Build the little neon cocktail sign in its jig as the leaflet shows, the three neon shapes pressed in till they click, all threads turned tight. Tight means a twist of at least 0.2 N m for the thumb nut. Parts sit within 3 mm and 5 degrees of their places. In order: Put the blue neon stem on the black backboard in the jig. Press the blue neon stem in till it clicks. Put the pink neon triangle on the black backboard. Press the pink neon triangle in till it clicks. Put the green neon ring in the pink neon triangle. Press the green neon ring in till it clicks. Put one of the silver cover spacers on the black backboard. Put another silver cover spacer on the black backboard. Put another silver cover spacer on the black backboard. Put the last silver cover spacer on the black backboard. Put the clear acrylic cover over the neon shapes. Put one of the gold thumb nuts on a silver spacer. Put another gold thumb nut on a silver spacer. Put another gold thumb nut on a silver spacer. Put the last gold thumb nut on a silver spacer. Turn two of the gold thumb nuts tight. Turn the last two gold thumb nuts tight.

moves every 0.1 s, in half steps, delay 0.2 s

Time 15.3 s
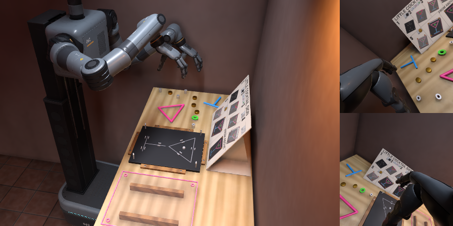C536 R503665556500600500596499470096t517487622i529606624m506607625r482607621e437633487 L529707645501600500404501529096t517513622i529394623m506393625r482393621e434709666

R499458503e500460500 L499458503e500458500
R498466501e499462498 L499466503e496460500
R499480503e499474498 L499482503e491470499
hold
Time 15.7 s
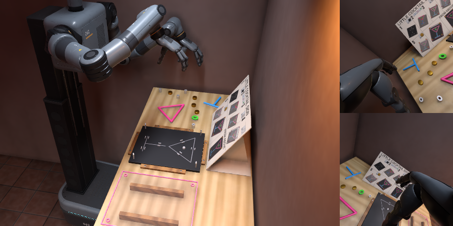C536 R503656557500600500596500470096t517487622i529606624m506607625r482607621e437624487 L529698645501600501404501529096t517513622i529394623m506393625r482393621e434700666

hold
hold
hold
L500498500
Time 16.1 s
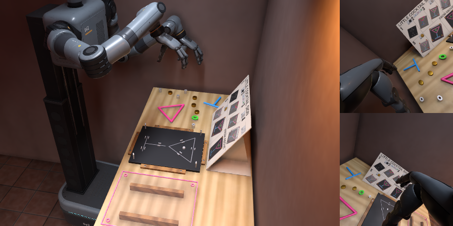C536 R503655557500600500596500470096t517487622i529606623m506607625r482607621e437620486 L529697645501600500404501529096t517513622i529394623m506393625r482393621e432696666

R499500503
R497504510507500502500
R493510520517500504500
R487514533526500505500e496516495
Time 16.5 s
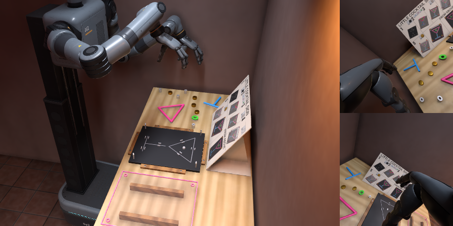C536 R503655557500600500596500470096t517487622i529606623m506607625r482607621e437620487 L529696645501600500404501529096t517513622i529394623m506393625r482393621e433696666

R480516548538502509500e493520492
R472516562548504514500e491528493
R466510575558506518500e489540493 Le500500500
R463500583571510522500e484546491
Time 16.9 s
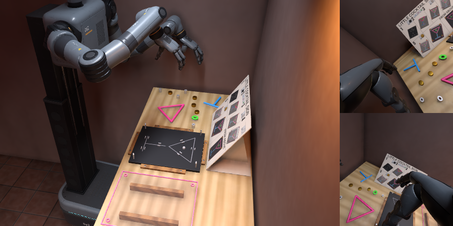C536 R500658566495597523595512471096t517487622i529606623m506607625r482607621e436624486 L529697645501600500404501529096t517513622i529394623m506393625r482393621e432696666

R460486586580516530500e482552492
R460462586589522537500e477558491
R465442577598528544500e472564494
R478420560604534555500e466566494
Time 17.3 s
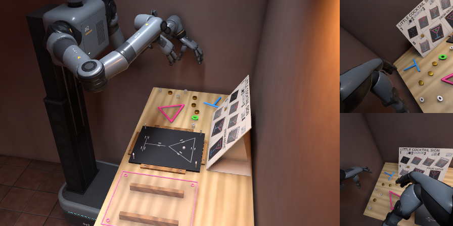C536 R491656586484570570587543477096t517487622i529606623m506607625r482607621e433633484 L529697645501600500404501529096t517513622i529394623m506393625r482393621e432696665

R494402534610538565500e457572493
R515392501616544576500e449572496
R541394461620546585500e444572498
R566410419623548592500e439572502
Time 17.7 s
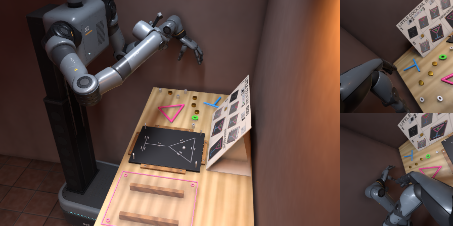C536 R488635598494494600558581508096t517487622i529606623m506607625r482607621e426647483 L529696645501600500404501529096t517513622i529394623m506393625r482393621e433696666

R585438380625550598500e434572508
R594480347629550603500e426570509
R595530321632550604500
R583582306632552604500
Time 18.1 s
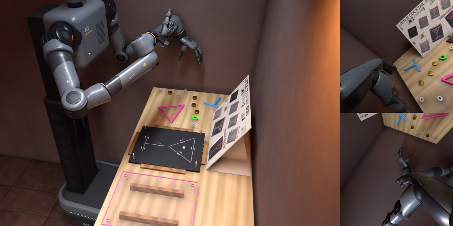C536 R508617572562434542512561578096t517487622i529606623m506607625r482607621e410664483 L529697645501600500404501529096t517513622i529394623m506393625r482393621e433697665

R560624304629556598500
R530654313625558592500
R499664334619560581500e426552537
R473660356610564570500e437554548
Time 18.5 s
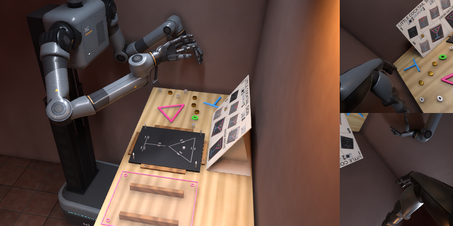C536 R522638533595482474526493596096t517487622i529606623m506607625r482607621e397672485 L529696645501600500404501529096t517513622i529394623m506393625r482393621e433697666

R453646377597566559500e447548552
R441624396585564549500e459544554
R432608410576564542500e468544557
R425592426567562536500e477542558
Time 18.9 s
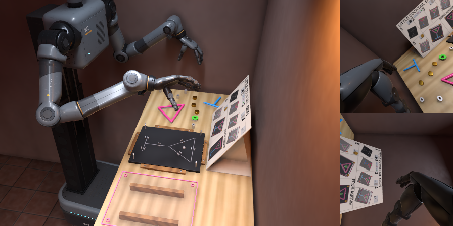C536 R512676500562562452579455542096t517487622i529606623m506607625r482607621e381684496 L529696645501600500404501529096t517513622i529394623m506393625r482393621e432696665

R421578438560558533500e482536560
R421568451552552530500e488532558
R424562463546548525500e491526555
R428556474539542524500e493522550
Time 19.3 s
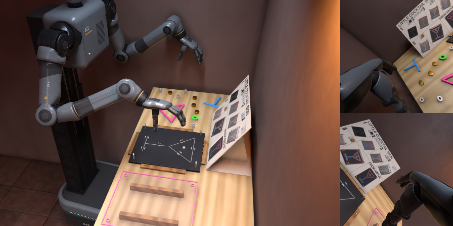C536 R496693488529590467594466492096t517487622i529606623m506607625r482607621e377690505 L529696645501600500404501529096t517513622i529394623m506393625r482393621e433696666

R435546482534536521500e496518544
R442538488529530519500e497514537
R452530492523524515500e498510529
R465522498517518511500e499506520
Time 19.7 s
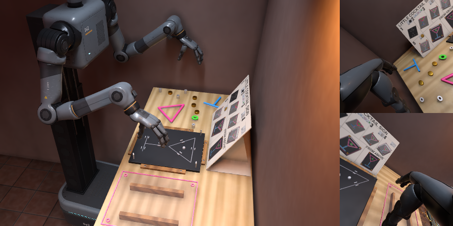C536 R480705484508599489590488458096t517487622i529606623m506607625r482607621e375695516 L529696645501600500404501529096t517513622i529394623m506393625r482393621e433696666

R478514500509512507500e501504513
R489506500504506505500
hold
hold
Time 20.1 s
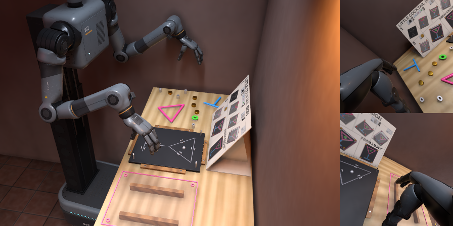C536 R473709483501600500585499447096t517487622i529606623m506607625r482607621e374697521 L529696645501600500404501529096t517513622i529394623m506393625r482393621e433696666

hold
L500500496
L499502481500502500500
L498506456500504500500e505500496
L497512424501508502500e507500495
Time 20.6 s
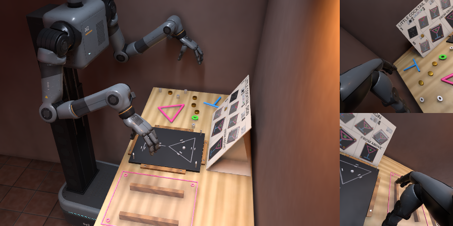C536 R473709484500600500584500447096t517487622i529606623m506607625r482607621e375697521 L529697644501600500404501529096t517513622i529394623m506393625r482393621e433697665

R499500498 L490516395499510503500e510500492
L480520373499512503500e510500488
L468522360500514500500e510500488
L454524355500516500500e510500488
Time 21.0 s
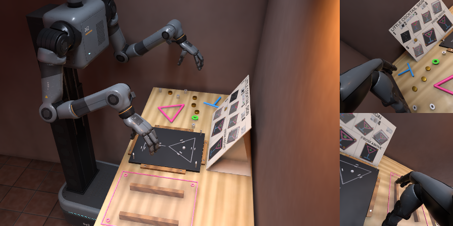C536 R473709484500600500585500447096t517487622i529606623m506607625r482607621e375697521 L528699630500600500406500534096t517513622i529394623m506393625r482393621e434696664

L443526361498516501500e508500488
L437526374497516499500e507500489
L435524392497516499500e505502490
L441520413498512501500e505500492
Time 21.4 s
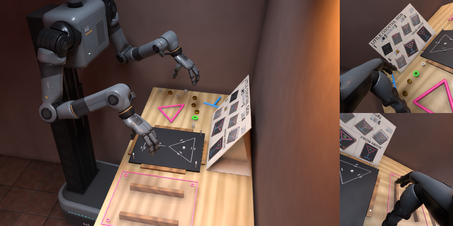C536 R473709483500600500584500447096t517487622i529606623m506607625r482607621e375697521 L519704599499600501410499544096t517513622i529394623m506393625r482393621e437696661

L454516441500510500500e504500494
L472510466e501500497
L489504487
hold
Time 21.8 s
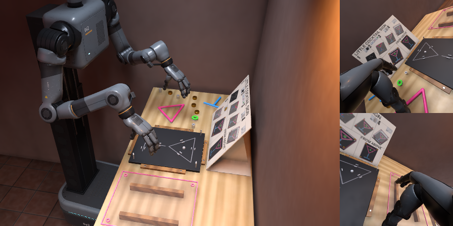C536 R473709483500600500585500447096t517487622i529606623m506607625r482607621e375697521 L507709580500600501415500552096t517513622i529394623m506393625r482393621e438696659

L500500500
hold
hold
B500500496
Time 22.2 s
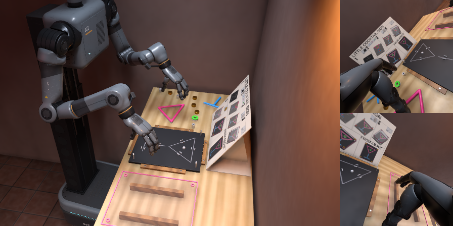C536 R473709484500600500585500447096t517487622i529606623m506607625r482607621e375697521 L505709578500600500415500553096t517513622i529394623m506393625r482393621e438696659

B500500487
B500500476
B500500466
R497500497 B500500458
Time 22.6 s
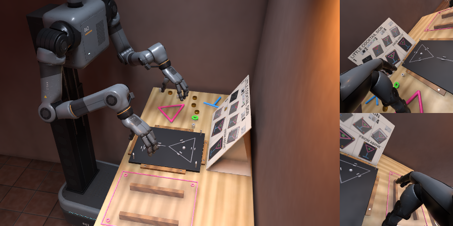C536 R471709482500600500583500445096t517487622i529606623m506607625r482607621e374697521 L505709576500600500416500555096t517513622i529394623m506393625r482393621e439696658

L498500496500502500500 B500500450
B500500442
B500500435
B500500429
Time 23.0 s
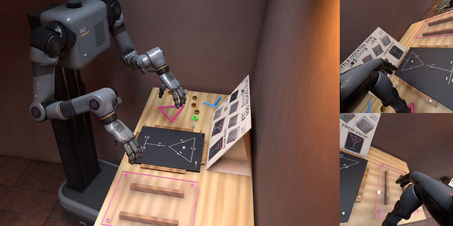C536 R454709471500600500575500434096t517487622i529606623m506607625r482607621e364697523 L500709560500600500425500566096t517513622i529394623m506393625r482393621e445696651

R499500498 B500500425
L497498500 B500500422
R497500500 B500500419
B500500417
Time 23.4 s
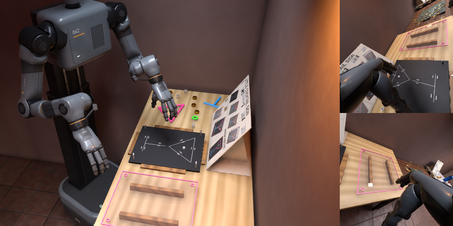C536 R425709459500600500560500420096t517487622i529606623m506607625r482607621e349697529 L489709536500600500441500580096t517513622i529394623m506393625r482393621e454696638

L500500500 B500500417
B500500419
B500500421
B500500425
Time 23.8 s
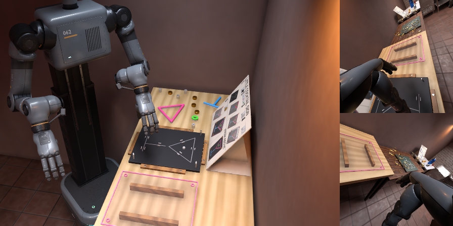C536 R389709453500600500539500408096t517487622i529606623m506607625r482607621e332697539 L470709512500600500462500592096t517513622i529394623m506393625r482393621e461696619

B500500430
R502498501 B500500436
B500500443
L502500501 B500500451
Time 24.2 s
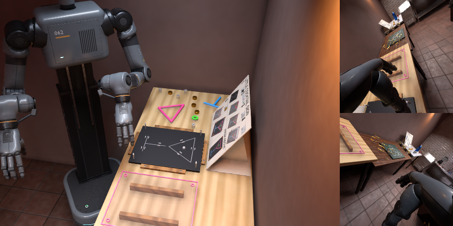C536 R357709455500600500518500402096t517487622i529606623m506607625r482607621e320697552 L449709495500600500483500599096t517513622i529394623m506393625r482393621e464696602

R502500501 B500500460
L503500503 B500500469
R502500500 B500500478
B500500488
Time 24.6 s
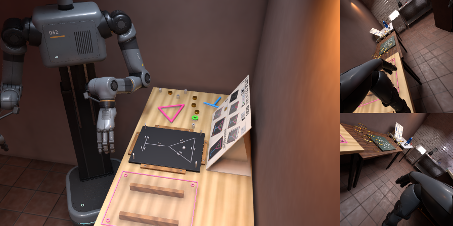C536 R338709460500600500504500400096t517487622i529606623m506607625r482607621e314697562 L434709487500600500497500600096t517513622i529394623m506393625r482393621e463696589

R504500499 L502500500 B502500496
B511500501
B524500501
B537500501
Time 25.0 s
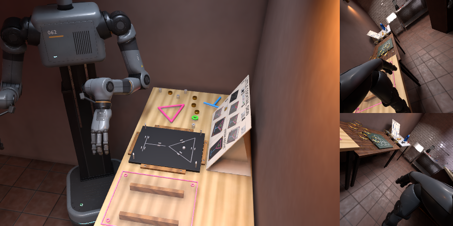C536 R334709462500600500500500400096t517487622i529606623m506607625r482607621e312697565 L430709486500600500500500600096t517513622i529394623m506393625r482393621e463696586

B547500500
B556500500
B561500500
B563500500
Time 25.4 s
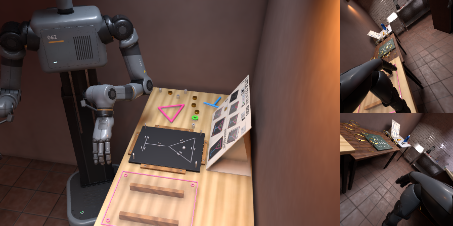C536 R338709445500600500501500400096t517487622i529606623m506607625r482607621e316697551 L435709469500600500500500600096t517513622i529394623m506393625r482393621e466696572

B562500500
B558500500
B551500500
B541500500
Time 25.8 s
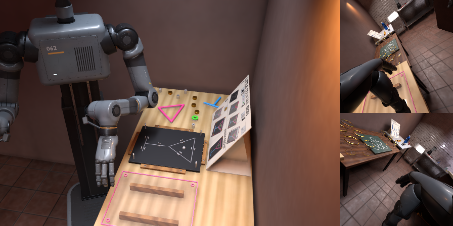C536 R346709419500600500501500400096t517487622i529606623m506607625r482607621e323697526 L443709443500600500500500600096t517513622i529394623m506393625r482393621e473696547

B529500500
B515500500
B505500503
L498496508498498500500 B500500510
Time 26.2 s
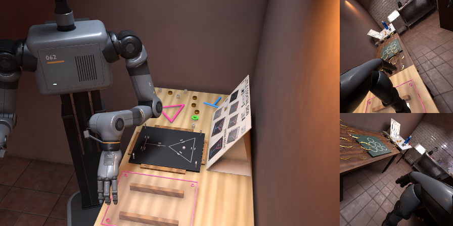C536 R350710403500600501501501400096t517487622i529606623m506607625r482607621e328697508 L447710427500600501500499600096t517513622i529394623m506393625r482393621e478696529

B499500520
R502500498 B499500531
L505502497 B500500542
R505500497 B500500551
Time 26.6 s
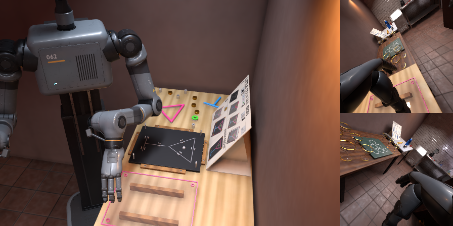C536 R355709402500600500504500400096t517487622i529606623m506607625r482607621e329697505 L451709430500600500495500600096t517513622i529394623m506393625r482393621e479696530

B500500559
L501498504 B500500564
B500500570
R502500501500498500500 L502500501 B500500576
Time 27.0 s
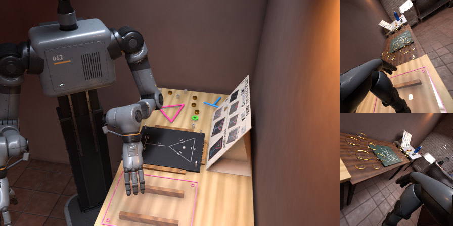C536 R378709396500600500520500402096t517487622i529606623m506607625r482607621e336697495 L468709439500600500480500598096t517513622i529394623m506393625r482393621e480696542

B500500580
B500500582
B500500581
B500500581
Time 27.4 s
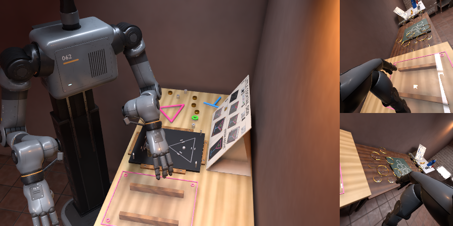C536 R411709395500600500542500409096t517487622i529606623m506607625r482607621e347697482 L490709457500600500458500591096t517513622i529394623m506393625r482393621e478696559

B500500579
B500500575
B500500569
B500500562
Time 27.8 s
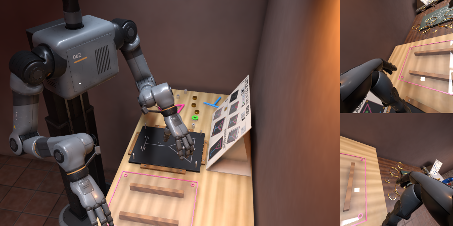C536 R449709403500600500565500424096t517487622i529606623m506607625r482607621e367697469 L509709484500600500436500577096t517513622i529394623m506393625r482393621e469696581

B500500555
B500500547
R497500499 B500500538
L499500498 B500500528
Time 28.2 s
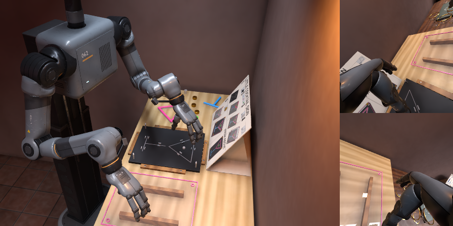C536 R470709413500600500575500434096t517487622i529606623m506607625r482607621e377697466 L517709501500600500425500566096t517513622i529394623m506393625r482393621e463696591

R498500496 B500500517
R496500497500502500500 L498500496
hold
hold
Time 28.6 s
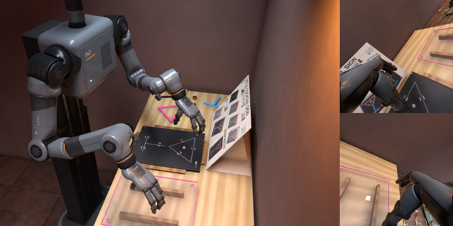C536 R479709418500600500580500440096t517487622i529606623m506607625r482607621e384697464 L519709510500600500420500560096t517513622i529394623m506393625r482393621e458696596

hold
hold
hold
E508500
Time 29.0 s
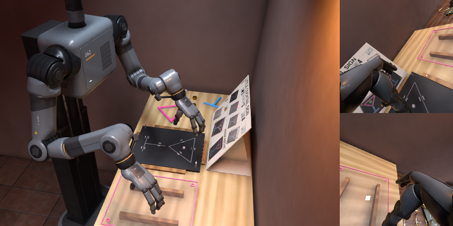C536 R479709418500600500579500439096t517487622i529606623m506607625r482607621e384697464 L519709509500600500420500560096t517513622i529394623m506393625r482393621e459697596

E531502
E561503
E582505
E583505
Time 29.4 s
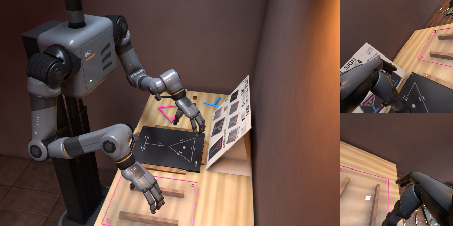C536 R479709418500600500579500439096t517487622i529606623m506607625r482607621e384697464 L519709509500600500420500560096t517513622i529394623m506393625r482393621e459696596

E561504
hold
hold
hold
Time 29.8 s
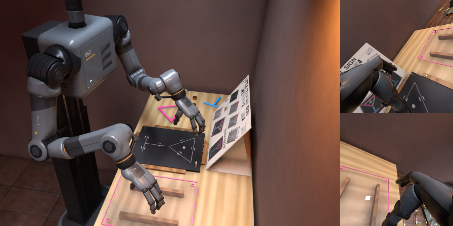C536 R479709418500600500579500439096t517487622i529606623m506607625r482607621e384697464 L519709509500600500420500560096t517513622i529394623m506393625r482393621e459696596

hold
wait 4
Lr501513502
Lr504545493
Lr505561469
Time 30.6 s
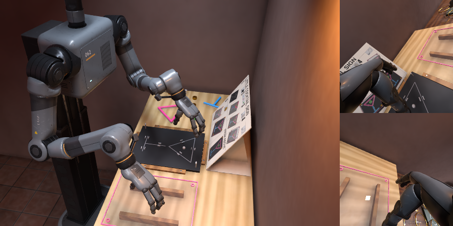C536 R479709418500600500579500439096t517487622i529606623m506607625r482607621e384697464 L519709509500600500420500560096t517513622i529394623m506393625r482393621e459696596

Lr503549451
Lr501523454
Lr500505475
Lr500501491
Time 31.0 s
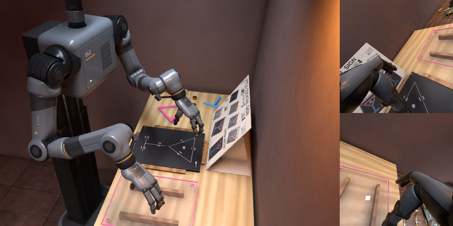C536 R479709418500600500579500439096t517487622i529606623m506607625r482607621e384697464 L519709509500600500420500560096t517513622i529394623m506393625r487455593e459696596

Lt500499500i500501500m500501500r500500497
L507504522t500494502i499506501m500507500
L516512553500498500500t500488502i499511501m500512500
L525520583t500486502i499514501m500512500
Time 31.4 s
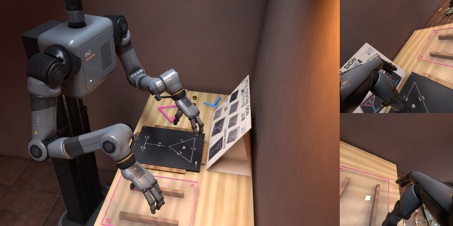C536 R479709418500600500579500439096t517487622i529606623m506607625r482607621e384697464 L519709510500600500420500560096t517513622i529395624m506394625r487460567e458696597

L530522599500498500500t500489500i499512500m500512500
L532524605500498500500t500491499i499511500m500512500
L534524605500498500500t500492499i499511500m500512500
L534524605500496500500t500488500i499512500m500512500
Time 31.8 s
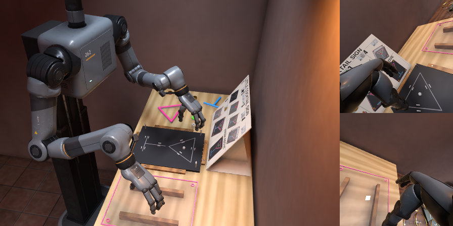C536 R479709418500600500579500439096t517487622i529606623m506607625r482607621e384697464 L525714528500600500419500559071t517497624i527411625m506409625r487460567e452695611

L532524605t500492500i500502500m500507500
L532524605500496500500t500487499i500505499m500505499r500500499
L532524605t499500500i500503500m500502500r500500499
L534524605500498500500t500497500m500503500r500501500
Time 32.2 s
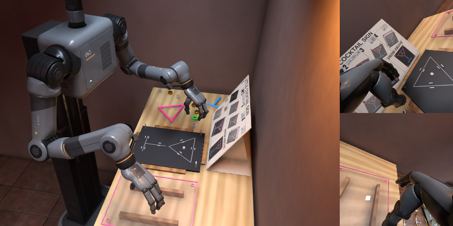C536 R479709418500600500579500439096t517487622i529606623m506607625r482607621e384697464 L531718547500600500418500558049t517487624i526422625m506421625r487460567e447691620

L534524605500498500500t501491499i500505500m500506499r500500499
L532524605500496500500t500501500i500501500m500501500r500500501
L532524605t500501500
L532524605502496500500t499503501m500498501r500500501
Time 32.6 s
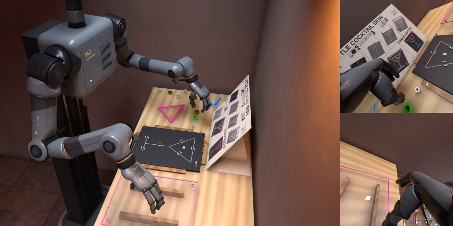C536 R479709418500600500579500439096t517487622i529606623m506607625r482607621e384697464 L539724573500600500417500556036t517479623i526426625m506426624r487460566e442684632

L534524605
L542524600500498500500
L552526596500496500500
L565526584
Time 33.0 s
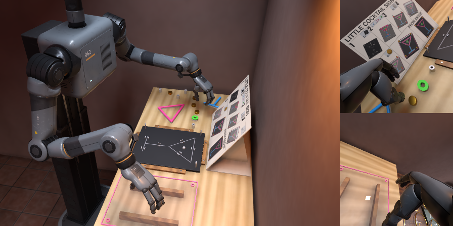C536 R479709418500600500579500439096t517487622i529606623m506607625r482607621e384697464 L547729595500600500416500554040t517481624i526425625m506425625r487460567e443679638

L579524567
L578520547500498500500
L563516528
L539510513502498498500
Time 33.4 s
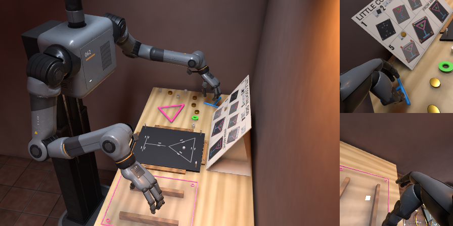C536 R479709418500600500579500439096t517487622i529606623m506607625r482607621e384697464 L559734611500600500415500553040t517481624i526425625m506425625r487460567e453677638

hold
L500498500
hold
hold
